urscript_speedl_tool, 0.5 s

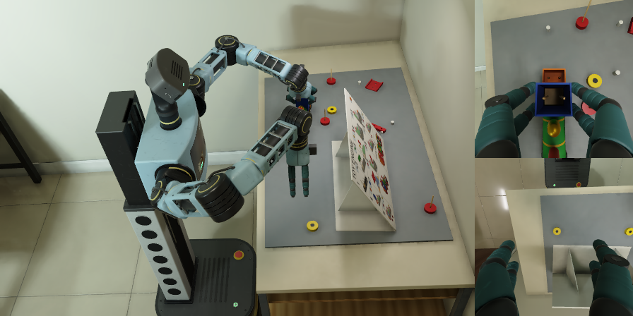R 39 1138 985, 0 100 0, 6 0 100, 112, tips 19 -66 131, 19 66 131, -19 66 131, -19 -66 131. L 93 1322 1548, 11 87 48, 97 0 -23, 44, tips 19 30 130, 19 -31 131, -19 -30 131, -19 30 131. Base. Camera 2213, -9 72 68, 99 13 0

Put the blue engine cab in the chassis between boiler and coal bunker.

speedl(in_tool([0.000, 0.000, 0.000, 0.00, 0.00, 0.00]), a=5) # right
rq_move(0) # right
set_thumb([0.000, 0.000, 0.000]) # right
set_index([0.000, 0.000, 0.000]) # right
set_middle([0.000, 0.000, 0.000]) # right
set_ring([0.000, 0.000, 0.000]) # right
speedl(in_tool([-0.007, 0.001, 0.014, 0.00, 0.00, 0.00]), a=5) # left
rq_move(189) # left
set_thumb([0.000, 0.000, 0.000]) # left
set_index([0.000, 0.000, 0.000]) # left
set_middle([0.000, 0.000, 0.000]) # left
set_ring([0.000, 0.000, 0.000]) # left
set_base([0.000, 0.000, 0.000])
